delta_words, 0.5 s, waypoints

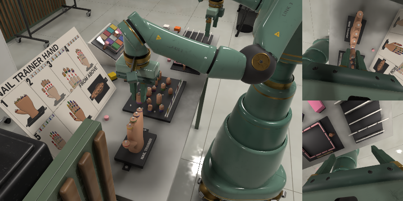R 311 586 1208, 0 100 0, 49 0 87, 110. L -32 491 568, 1 100 0, -94 1 33, 17. Base. Camera 693, 1 67 75, 100 -1 0

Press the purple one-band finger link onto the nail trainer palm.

R right 0 L down 28 near 1 tipaway 0 close 17 B500500500
